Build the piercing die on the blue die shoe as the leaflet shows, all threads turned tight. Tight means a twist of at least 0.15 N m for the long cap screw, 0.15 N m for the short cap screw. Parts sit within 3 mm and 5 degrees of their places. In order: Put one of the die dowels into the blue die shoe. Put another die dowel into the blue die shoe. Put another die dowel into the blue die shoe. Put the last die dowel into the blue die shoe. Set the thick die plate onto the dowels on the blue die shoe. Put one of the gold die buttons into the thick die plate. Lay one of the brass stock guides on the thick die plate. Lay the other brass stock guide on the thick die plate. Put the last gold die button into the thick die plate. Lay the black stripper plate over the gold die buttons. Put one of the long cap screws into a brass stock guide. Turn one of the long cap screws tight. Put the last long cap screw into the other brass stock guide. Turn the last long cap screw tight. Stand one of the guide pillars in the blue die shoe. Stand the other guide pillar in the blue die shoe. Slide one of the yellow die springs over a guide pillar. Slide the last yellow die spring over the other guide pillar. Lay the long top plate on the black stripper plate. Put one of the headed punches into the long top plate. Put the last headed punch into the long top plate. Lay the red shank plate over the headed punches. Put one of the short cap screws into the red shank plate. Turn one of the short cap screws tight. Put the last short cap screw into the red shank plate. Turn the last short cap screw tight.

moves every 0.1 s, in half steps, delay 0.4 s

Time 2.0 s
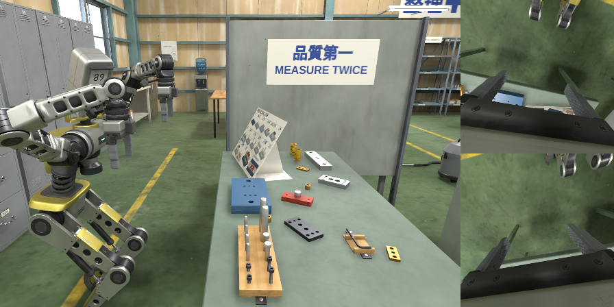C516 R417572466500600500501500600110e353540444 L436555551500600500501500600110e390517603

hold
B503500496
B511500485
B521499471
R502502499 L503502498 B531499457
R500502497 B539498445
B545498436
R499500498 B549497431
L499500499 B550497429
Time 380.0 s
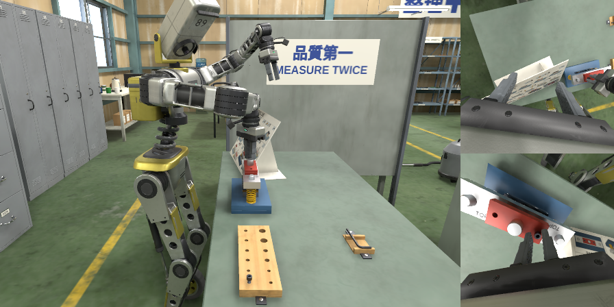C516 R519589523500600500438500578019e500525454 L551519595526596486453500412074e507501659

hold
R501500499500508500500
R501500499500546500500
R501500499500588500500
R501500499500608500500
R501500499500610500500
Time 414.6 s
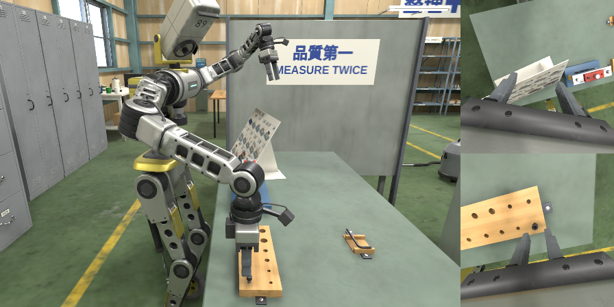C516 R507611392501600499496499400028e446531423 L551519595526596486453500412074e507501659

R501518501
R501512501
R500506500
hold
hold
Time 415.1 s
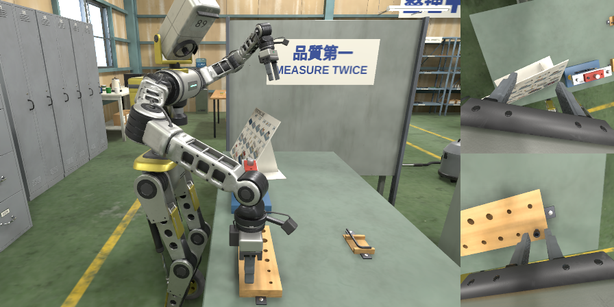C516 R509617393500600500496500400028e450534424 L551519595526596486453500412074e507501659

R500500500500500500472
hold
hold
hold
hold
hold
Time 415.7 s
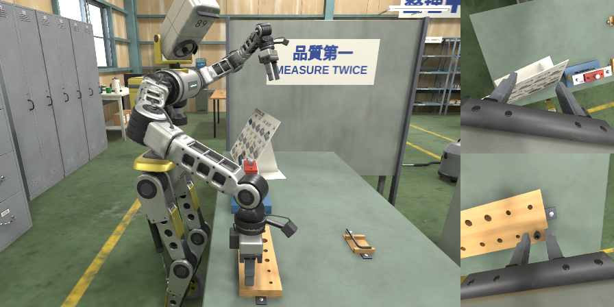C516 R509618393500600500496500400012e450535424 L551519595526596486453500412074e507501659

R500492500
R500482500
R500470500
R501460501500498500500
R502454517501490501500
R503452535501480501500
R504444548500472500500
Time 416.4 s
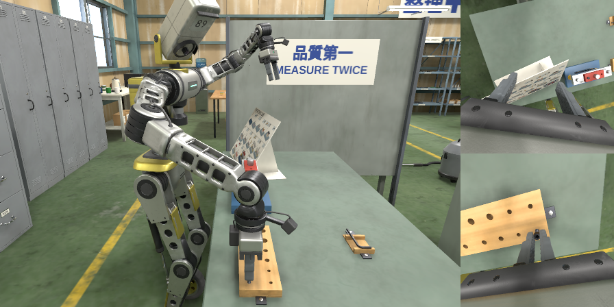C516 R509614393500600500496500400012e449533423 L551519595526596486453500412074e507501659

R504434554500468500500
R505430558501466501500
R506428563501466501500
R504430567501464501500
R506436571501464499500
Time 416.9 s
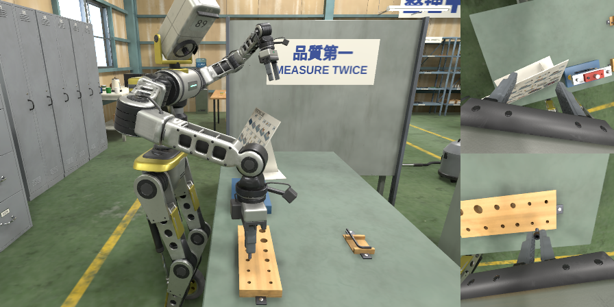C516 R510599403500600500516500401012e442528422 L551519595526596486453500412074e507501659

R507450578501464499500
R506462587501464501500
R506476592501464501500
R506490595501466501500
R507498597501466501500
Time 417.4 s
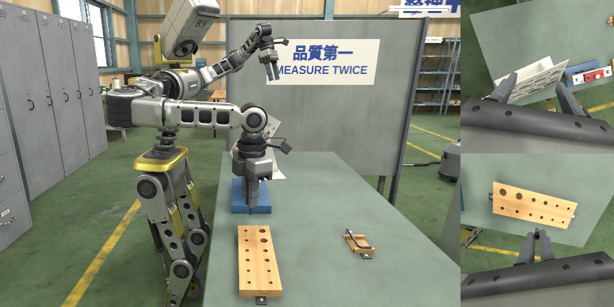C516 R511581422500600500548500412012e439524422 L551519595526596486453500412074e507501659

R507500597500464500500e538500503
R507500597501464499500
R507498597503464500500
R507502597501464501500
R507504597500466500500
